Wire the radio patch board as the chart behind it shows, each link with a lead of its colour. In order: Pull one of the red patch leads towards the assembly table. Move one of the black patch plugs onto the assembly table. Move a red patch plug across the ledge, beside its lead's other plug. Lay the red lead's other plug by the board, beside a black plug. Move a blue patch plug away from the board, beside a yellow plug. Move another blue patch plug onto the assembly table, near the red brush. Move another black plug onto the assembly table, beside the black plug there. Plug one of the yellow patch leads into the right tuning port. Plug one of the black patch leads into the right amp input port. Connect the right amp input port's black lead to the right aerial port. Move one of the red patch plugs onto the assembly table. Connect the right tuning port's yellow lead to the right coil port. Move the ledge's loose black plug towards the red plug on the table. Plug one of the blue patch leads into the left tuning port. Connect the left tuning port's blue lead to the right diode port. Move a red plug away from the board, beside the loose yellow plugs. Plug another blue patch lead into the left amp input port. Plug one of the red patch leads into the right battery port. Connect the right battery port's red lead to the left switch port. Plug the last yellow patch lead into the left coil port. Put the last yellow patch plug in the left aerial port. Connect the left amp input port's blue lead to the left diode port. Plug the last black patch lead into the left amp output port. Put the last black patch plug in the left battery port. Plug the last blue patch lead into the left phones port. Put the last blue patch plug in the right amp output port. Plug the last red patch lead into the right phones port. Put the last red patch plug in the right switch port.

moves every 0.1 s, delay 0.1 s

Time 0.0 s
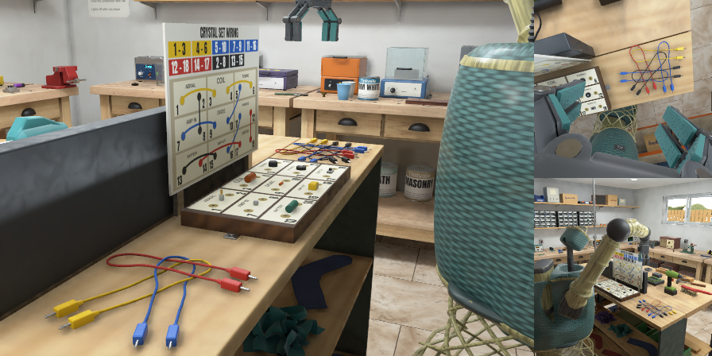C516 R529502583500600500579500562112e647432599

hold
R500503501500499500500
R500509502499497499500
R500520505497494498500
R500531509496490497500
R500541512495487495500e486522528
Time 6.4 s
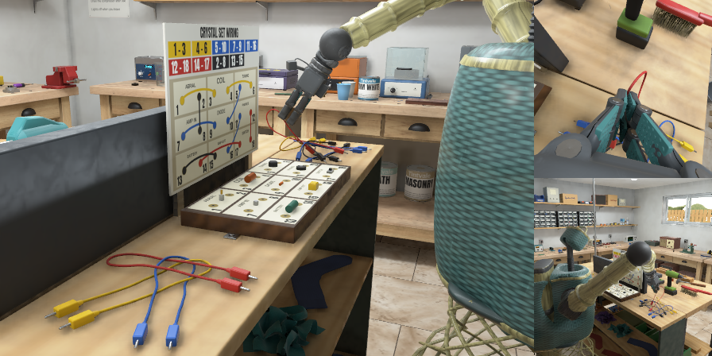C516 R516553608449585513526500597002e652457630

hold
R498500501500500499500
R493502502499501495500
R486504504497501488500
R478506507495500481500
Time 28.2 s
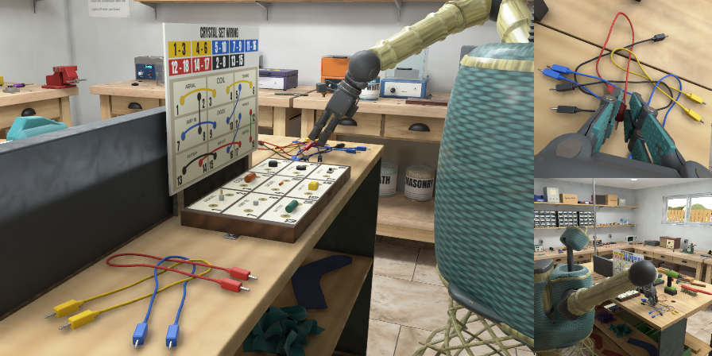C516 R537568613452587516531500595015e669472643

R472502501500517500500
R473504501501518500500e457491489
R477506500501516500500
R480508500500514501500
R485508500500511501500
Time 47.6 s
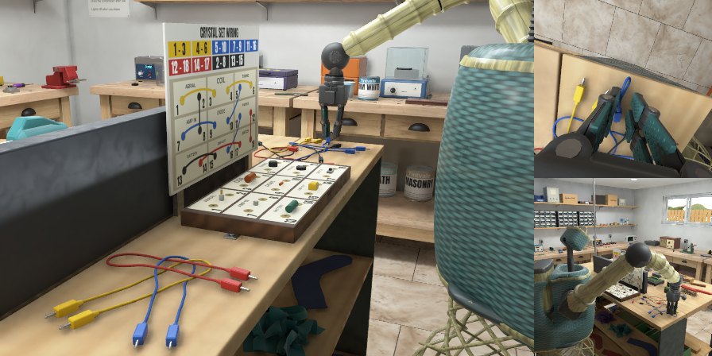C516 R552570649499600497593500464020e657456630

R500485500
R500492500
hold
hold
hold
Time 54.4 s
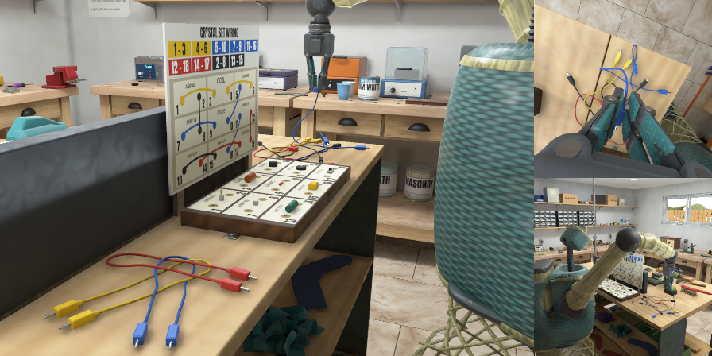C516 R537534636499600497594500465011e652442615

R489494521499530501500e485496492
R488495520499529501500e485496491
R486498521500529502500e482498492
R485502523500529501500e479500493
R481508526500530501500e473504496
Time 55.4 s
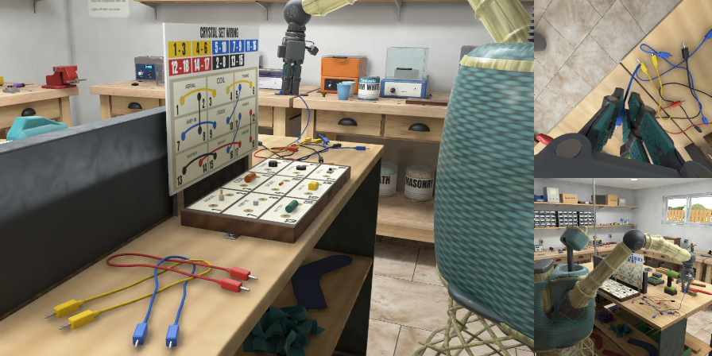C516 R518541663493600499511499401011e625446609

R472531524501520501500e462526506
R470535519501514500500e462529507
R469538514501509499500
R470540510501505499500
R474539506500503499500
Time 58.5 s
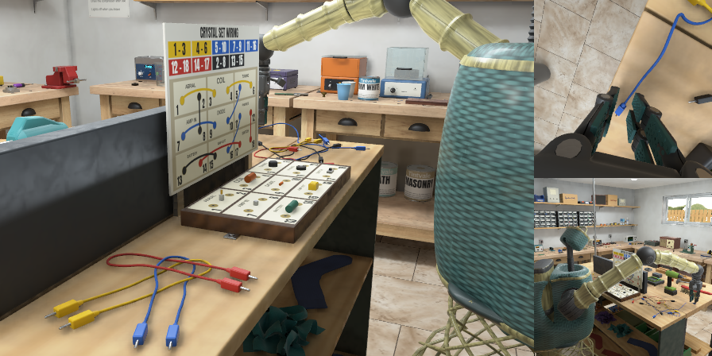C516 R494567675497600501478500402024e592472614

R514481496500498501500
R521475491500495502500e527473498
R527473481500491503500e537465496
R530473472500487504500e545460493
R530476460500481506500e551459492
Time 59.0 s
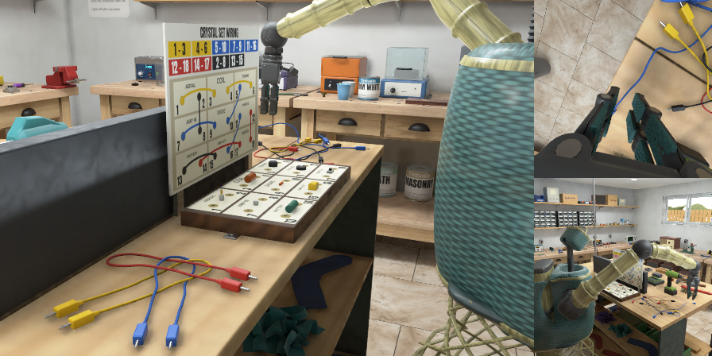C516 R504556670493600501488500401024e603461612

R528482451500477507500e553465494
R521490445499476507500e548475498
R513496442498476507500e541485502
R505502439497476507500e531493506
R499507437496476507500e523500510
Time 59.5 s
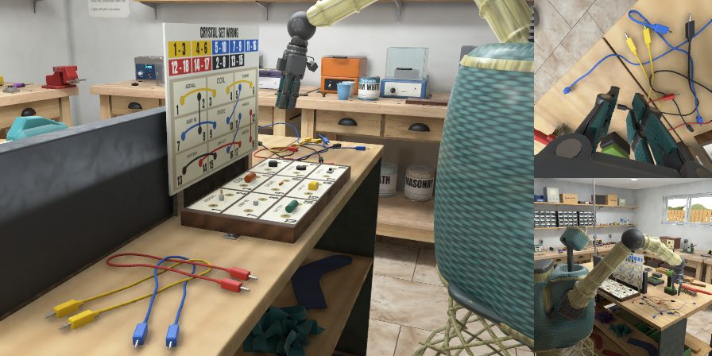C516 R516549642481598495529501404024e629444610

R496509436495476507500e516506514
R495511435495475507500e511511518
R495512438495475506500e506516521
R494513441494475506500
R491517446493475505500
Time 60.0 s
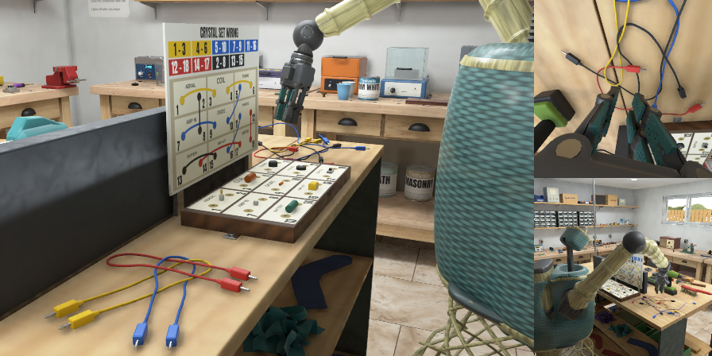C516 R514555606475594476571501430024e637449618

R489520451493476505500
R489520458493479504500e482534526
R490518466493482503500
R492513477495487502500
R495509485497491501500
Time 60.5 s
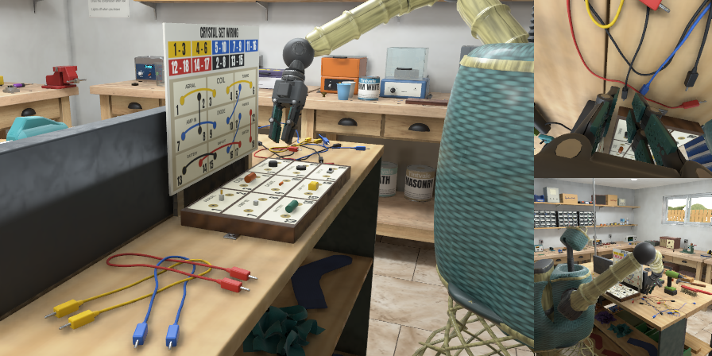C516 R510564586481589459591500458024e630461627

R497504492498496501500
hold
hold
hold
R499504498500497500497
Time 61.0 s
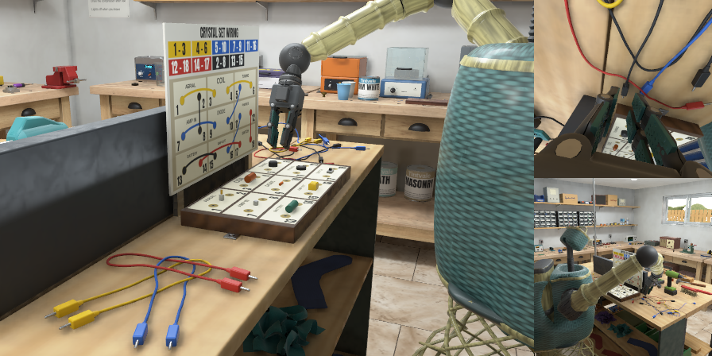C516 R509565584482588456593500463024e627465630

R498509496500494500500
R497515493500493500500
R496517490500493500500
R497514491
R498510494
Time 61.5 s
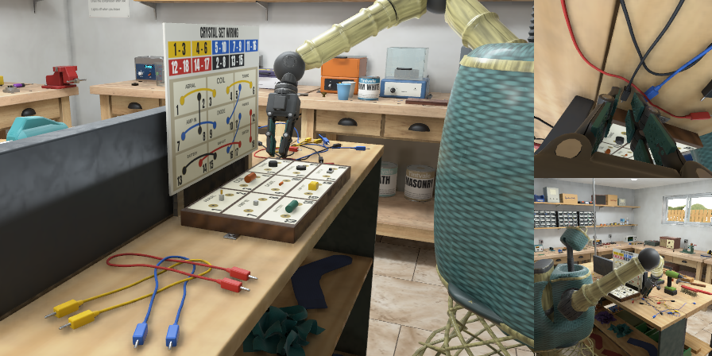C516 R508572580487588455596500473021e621470631

R500505497
Re499503502
hold
hold
hold
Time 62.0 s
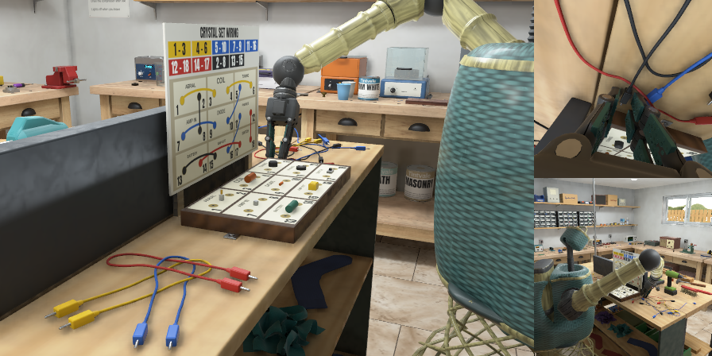C516 R508574579487588455596500473021e620470631

R500500500500500500479
R500500500
hold
hold
hold
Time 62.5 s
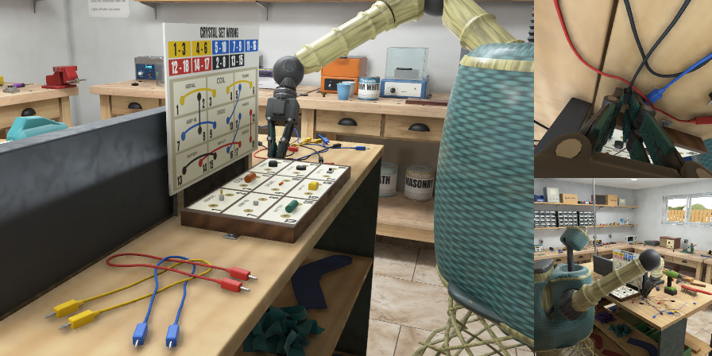C516 R508574579487588455596500473011e620470631

hold
R500496500
R501492500
R503485500500499500500
R506480501500498500500
R514476502501496500500e517490500
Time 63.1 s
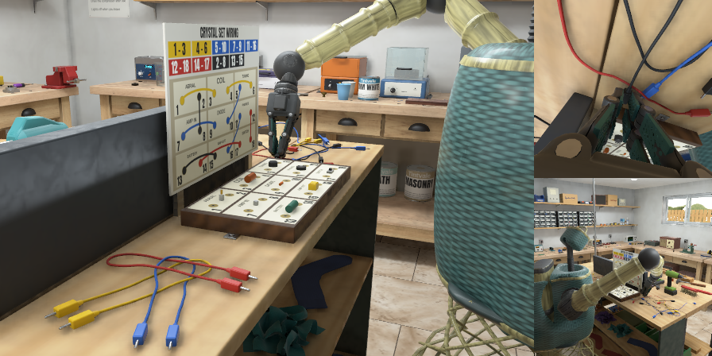C516 R509568580487588455597500474011e623468630

R523476502502493499500e522489501
R534476503503490499500e528488501
R541478503503488499500e533489502
R546482504504486499500e536490502
R549486503504485499500e536492503
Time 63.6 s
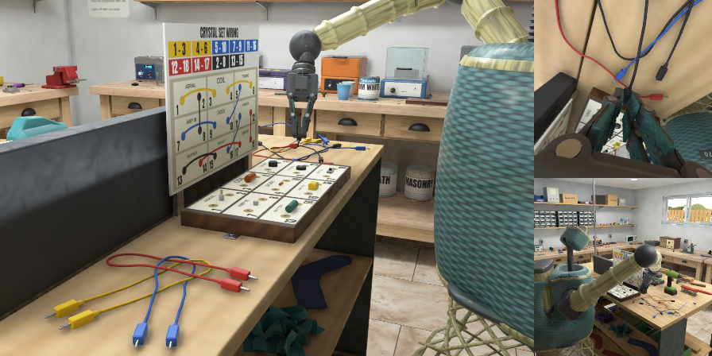C516 R525557581495590458599501489011e635463631

R550492502504485499500e536494503
R550497501504485499500e535495503
R547500501504487499500e533497502
R540501500503489499500e529499502
R530501500502491499500e521500502
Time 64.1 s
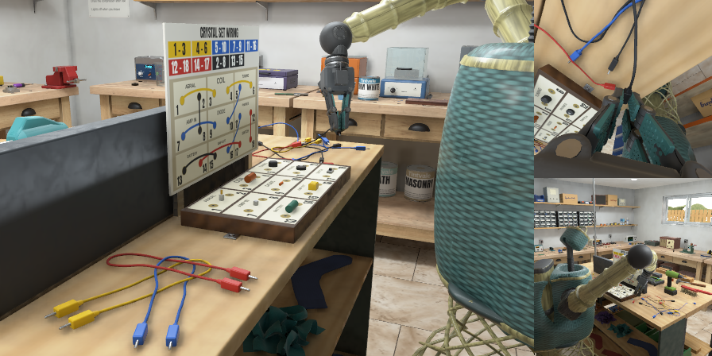C516 R552554583505593465599501516011e658459633

R519501500502494499500e513500501
R508501500e506500501
Re501500500
hold
hold
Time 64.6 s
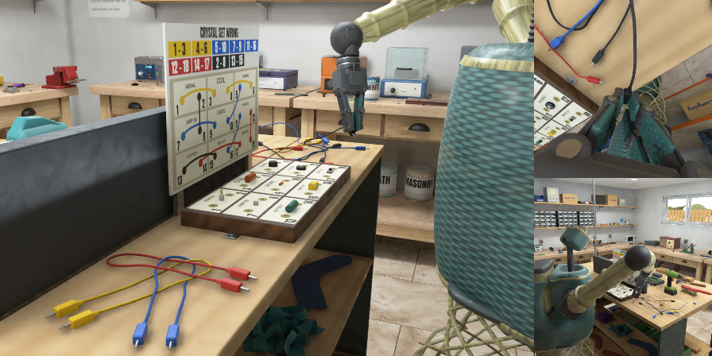C516 R557554583508594467598500521011e662460633

R498495505500504500500
R494489511501509501500
R488480520502516501500
R483472529503522500500
R480467535504526499500e509481483
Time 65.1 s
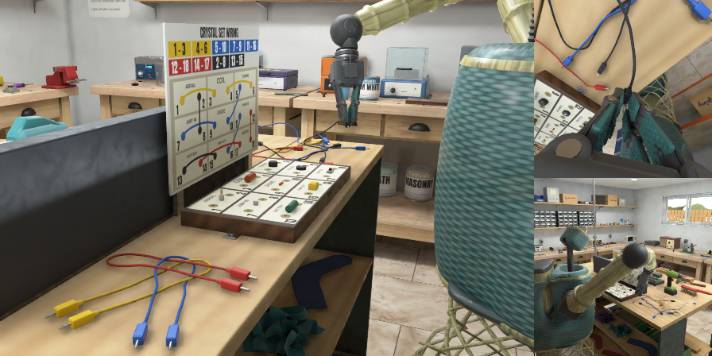C516 R554548589501595468600500504011e664457631

R479465538505529499500e506480481
R478468538503530500500e502481481
R477473538502531500500e498483482
R476481539500531500500e494487486
R476489539499531502500e492491490
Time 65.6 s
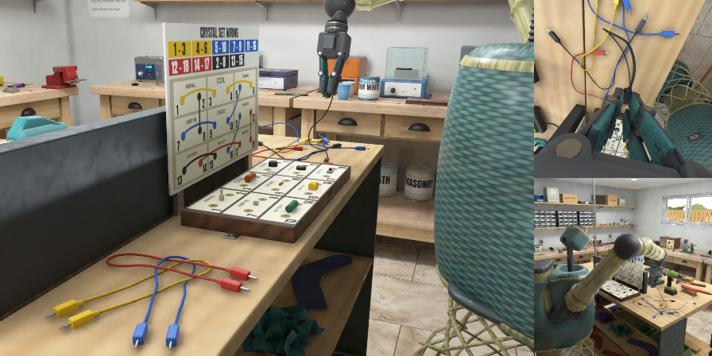C516 R542532610487596475587500451011e666447622

R477494538498530503500e491493492
R477496538498531504500e489493492
R475498538498531504500e486493491
R474501538499530504500e483493490
R472509538499530505500e478494491
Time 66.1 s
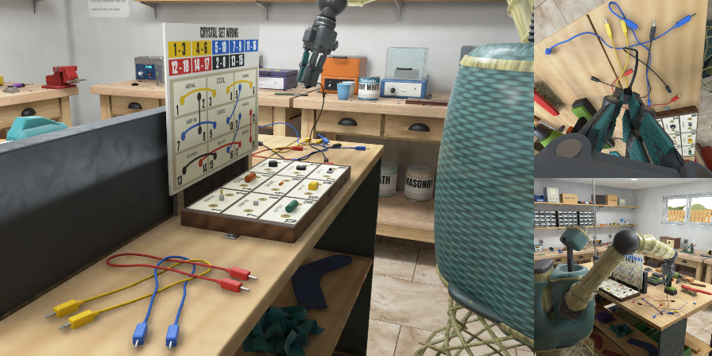C516 R529529630470594483548499412011e661443618

R468517536499530507500e473496492
R464527534499528508500
R462536531500526508500e455499487
R463540526501522508500e445496478
R466542520502518506500e439498474
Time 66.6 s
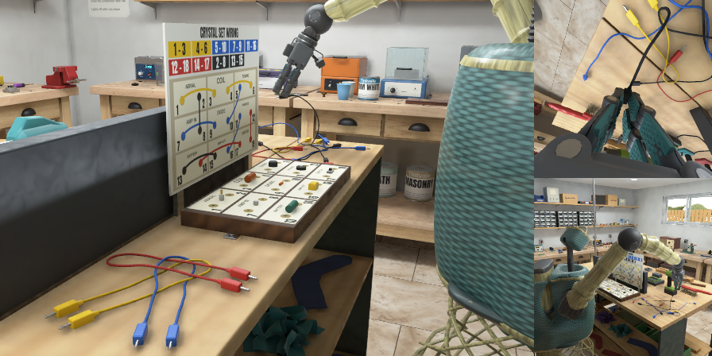C516 R508543650453588501495499400011e638442611

R470543514502512503500e440504477
R473544509501507501500e447513487
R477543505e458518497
R482539503501502499500e468519503
R489533501e477516504
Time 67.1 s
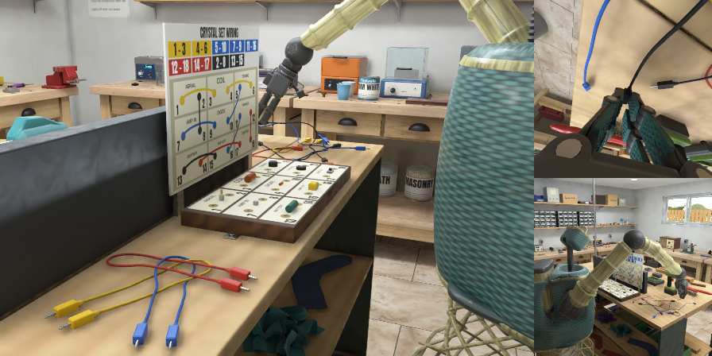C516 R496563655451587508482500402011e616447605

R494527500500500498500
R497517499
R499510499499500499500
R500505499
hold
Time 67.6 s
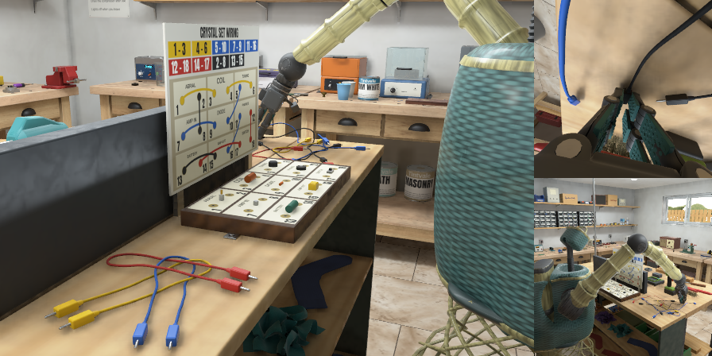C516 R493573655454588508482500402011e608453607

hold
hold
R500499499500500500510
hold
R500500500
hold
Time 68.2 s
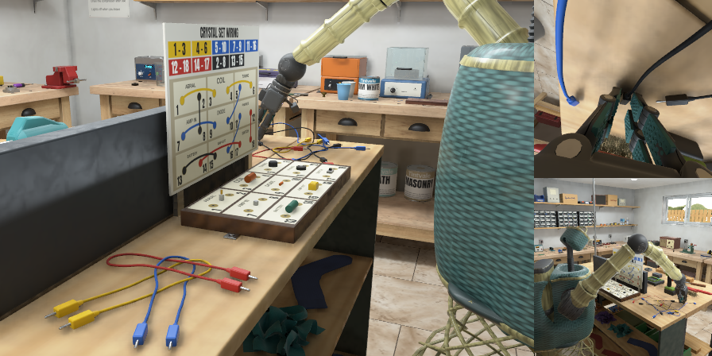C516 R493573655454588508482500402021e608453607

R500500500
R502496499
R504492499
R507486498
R509482498
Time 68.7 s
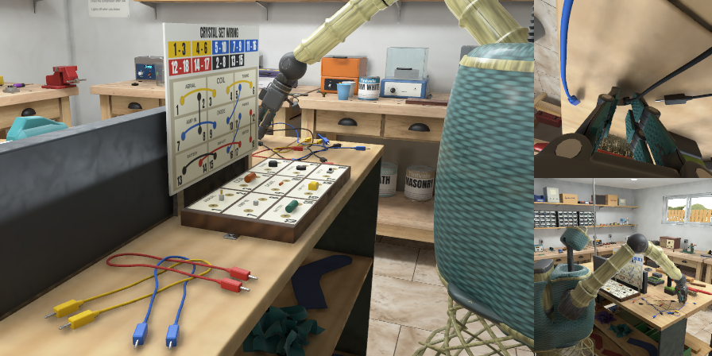C516 R494572655454588508482500402021e609452606

R508484498
R505489499
R502495500
hold
hold
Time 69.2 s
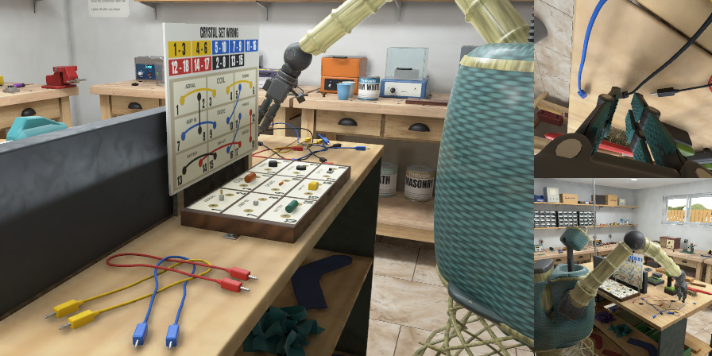C516 R497565654453588508482500402021e613448604

hold
hold
R500500499
hold
R501498500
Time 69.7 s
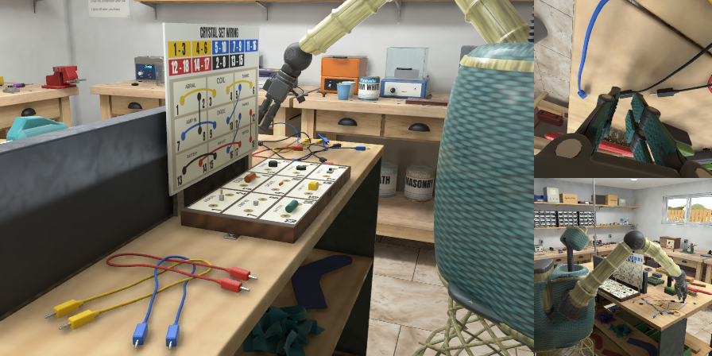C516 R497565654454588508482500402021e613448604

R503494500
R507487499
R512479498500499499500e516489496
R516473496500495499500
R520471493500490498500
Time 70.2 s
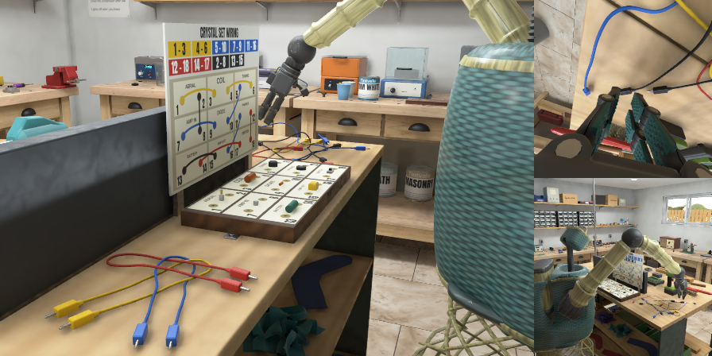C516 R501559654454589508483500401021e617445603

R522474488500485497503
R523479483500479496500
R523483479500475495500
R524486477500473494500e530503518
R523487476501471494500
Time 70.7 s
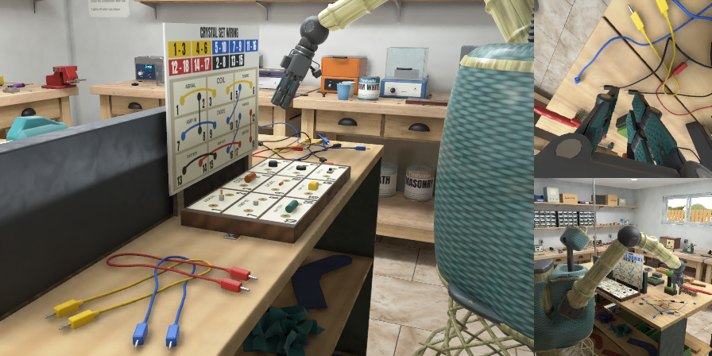C516 R513547646460591494518501402024e634441607

R523487476501471494500
R524487476502471494500
R523486476502471494500e518502507
R523486476503471495500e517501506
R524487477503470495500e516499503
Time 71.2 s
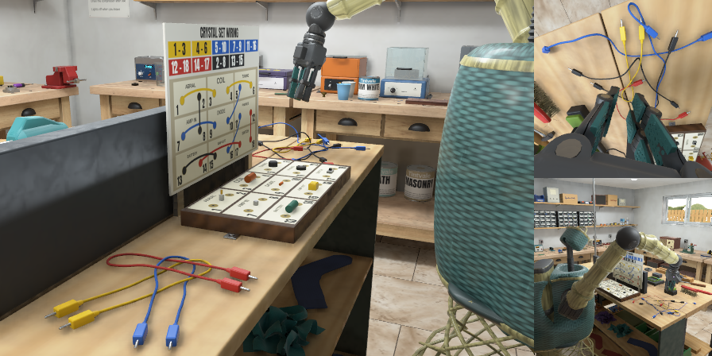C516 R527539632478596480569501428024e648441613

R524486476504471496500e515498500
R523486476504471496500e515497499
R524487476505471496500e515497498
R523486477505471497500e516496498
R523486476505471498500e517496497
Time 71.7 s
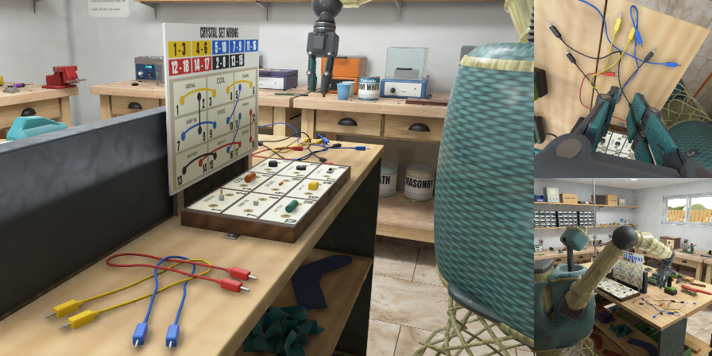C516 R539533621493598482595501468024e655440612

R523486477505471499500e519496497
R524487477506471499500e520497497
R523486477506471499500e521498497
R523486477505471500500
R523486477505471501500
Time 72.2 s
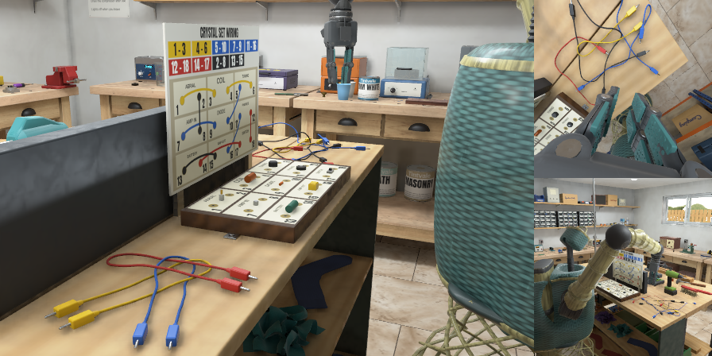C516 R552525609502600491598500521024e666438611

R522487479505474502500
R518489481504477502500e522503502
R513491485502482501500
R509495491501488500500
R505497495501493500500
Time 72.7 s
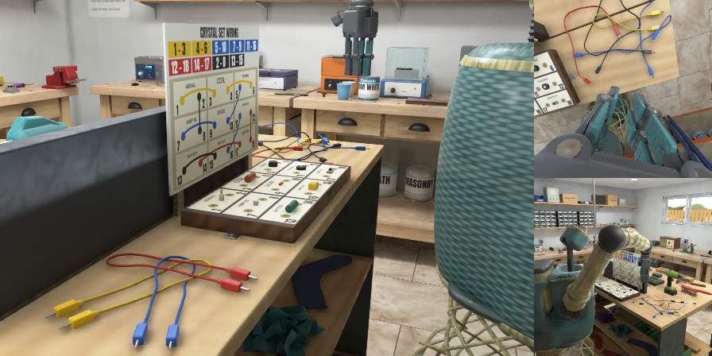C516 R562519600500600499580500559024e679438610

R502498497
hold
hold
hold
B500500501
B500500505
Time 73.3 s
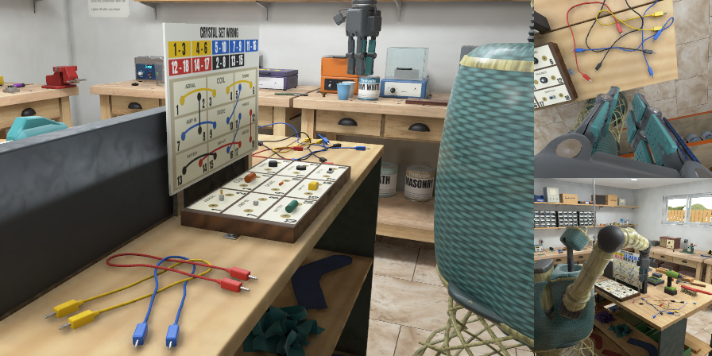C516 R563519599500600500578500563024e680438610

B500500510
B500500516
B500500522
R499500499 B500500528
B500500533
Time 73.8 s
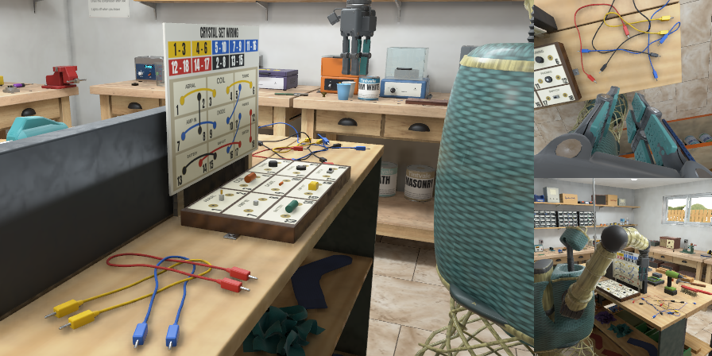C516 R558519595500600500575500566024e675438612

R499500499 B500500538
B500500544
B500500549
R499500499 B500500554
B500500558
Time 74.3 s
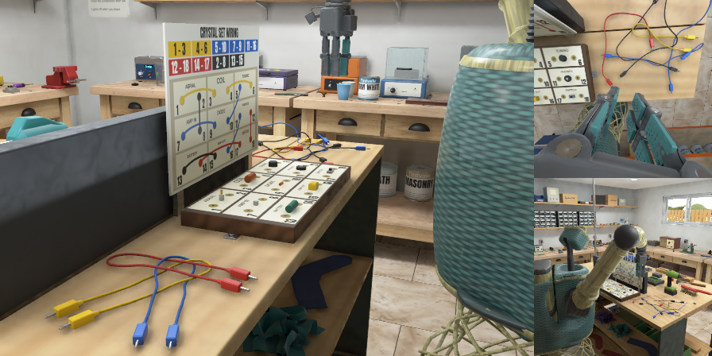C516 R542519583500600500564500577024e655438617

B500500563
B500500566
R500500499500499500500 B500500570
B500500573
B500500576
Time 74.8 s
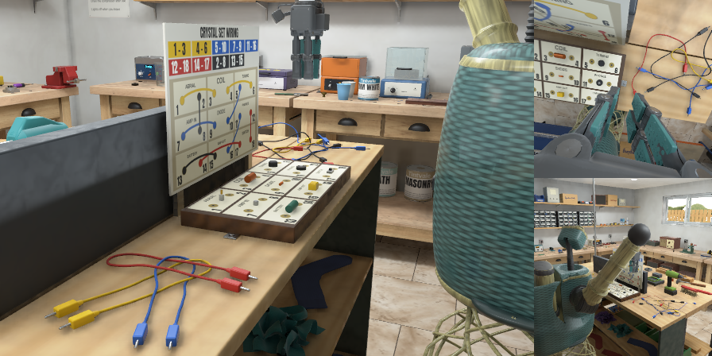C516 R522519558500600500544500590024e623438618

B500500578
B500500581
B500500583
B500500585
B500500586
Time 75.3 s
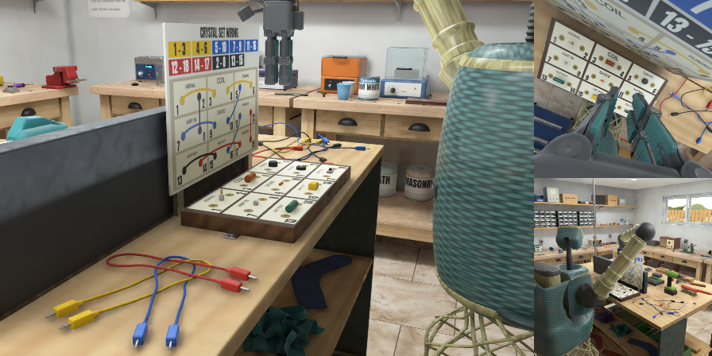C516 R506519522500600500515500599024e585438609

R500500499 B500500587
B500500587
B500500587
B500500587
B500500586
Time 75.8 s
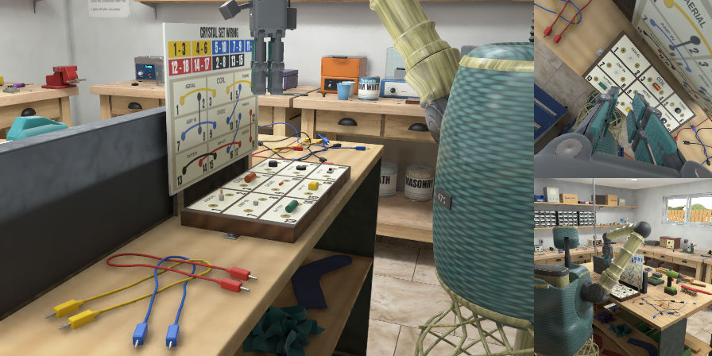C516 R501519474500600500480500598024e542438580

B500500585
B500500583
B500500581
B500500579
B500500576
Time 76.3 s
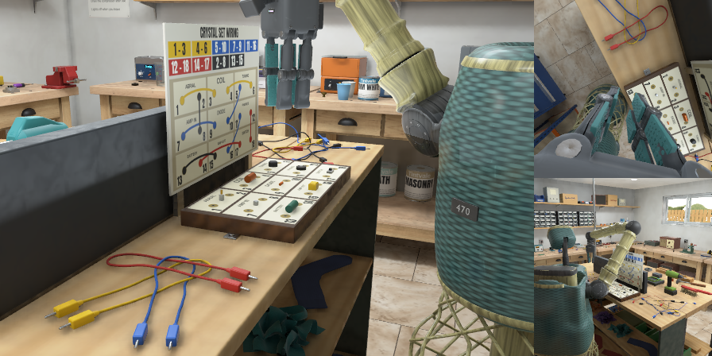C516 R510519437500600500453500588024e521438554

B500500574
B500500570
R500499500 B500500565
B500500561
B500500558
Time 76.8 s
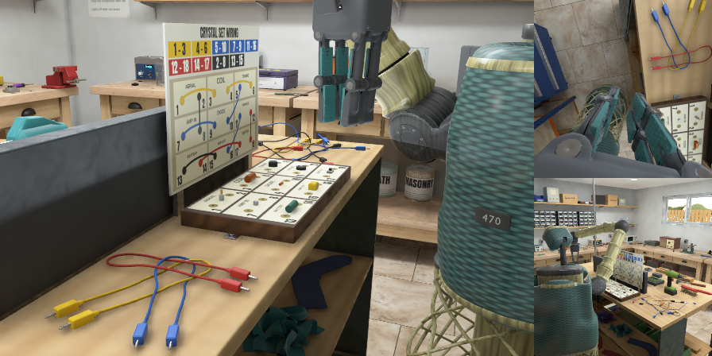C516 R527519405500600500431500573024e507438522

B500500554
B500500548
R500500501 B500500544
B500500538
B500500532
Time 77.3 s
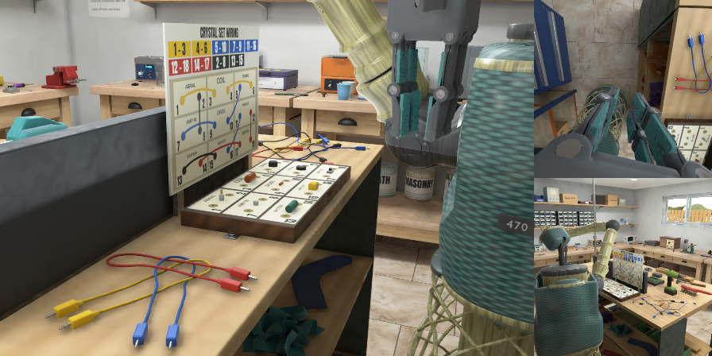C516 R546519385500600500418500557024e502438493

B500500527
B500500522
B500500516
R499500501500501500500 B500500510
hold
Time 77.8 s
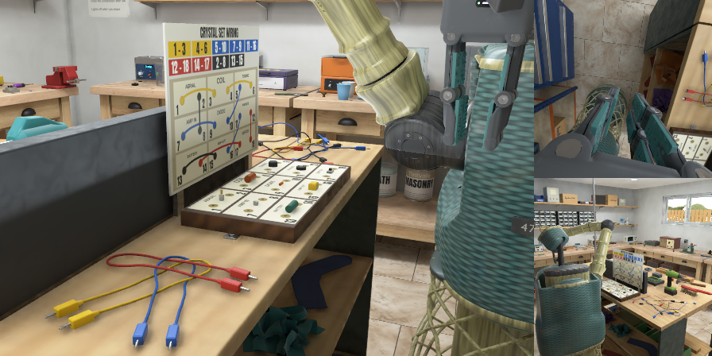C516 R554519378500600500413500550024e502438484

B504500504
B512500510
B521500518
B530501526
R501500498 B538501534
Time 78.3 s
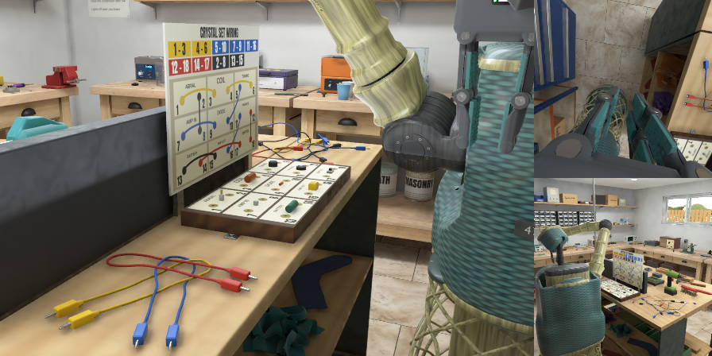C516 R556519372500600500412500548024e500438475

B545502538
B553502545
B559503549
B563503554
R502500499500499500500 B567504557
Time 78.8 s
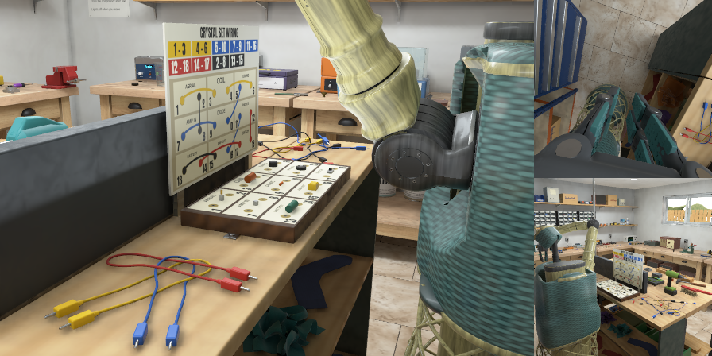C516 R563519338500600500406500534024e492438432

B569504559
B571504559
B570504558
B568504558
B566504556
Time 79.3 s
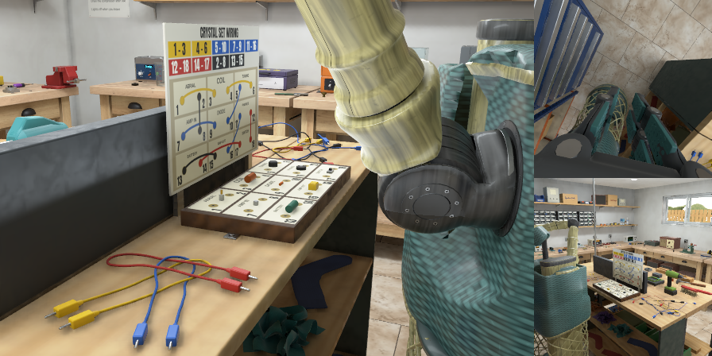C516 R582519292500600500401500511024e492438368

B562503552
B557503548
B551502544
R500500501 B543502536
B536502530
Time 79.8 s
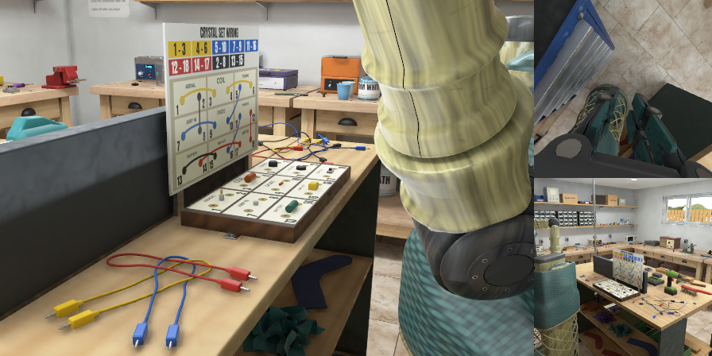C516 R607519256500600500400500492024e504438313

B528501523
B518501514
R499499501 B508501507
B502501502
B500501497
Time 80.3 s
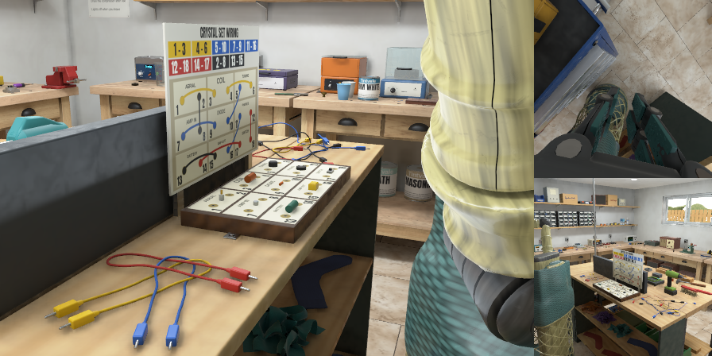C516 R617519243500600500401500484024e510438293

R500500500500501500500 B500501492
B500501487
B499501481
B499501476
B500501471
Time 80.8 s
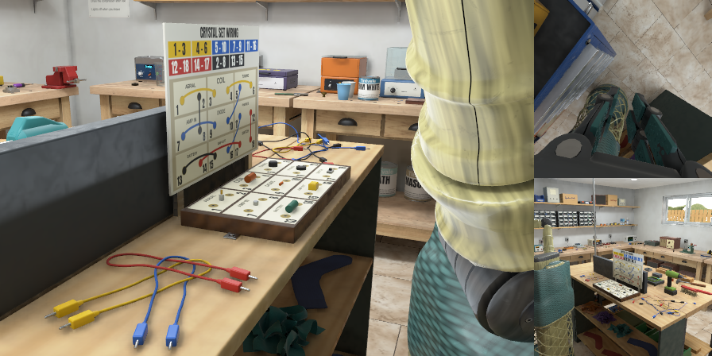C516 R612519243500600500401500489024e507438297

B500501466
B500501461
R499500501 B500501457
B500501453
B500501448
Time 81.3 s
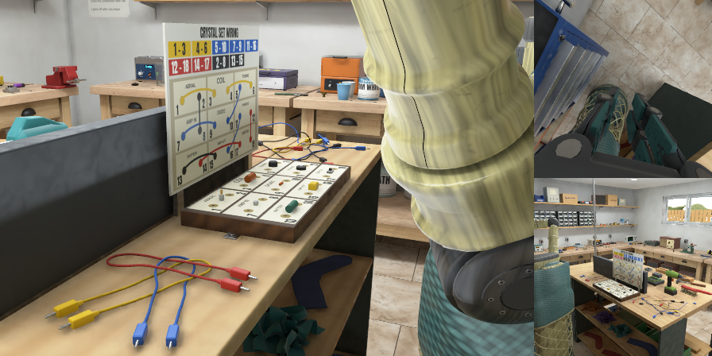C516 R594519245500600500400500503024e497438312

B501501445
B501501441
B500501437
B500501433
B501501430
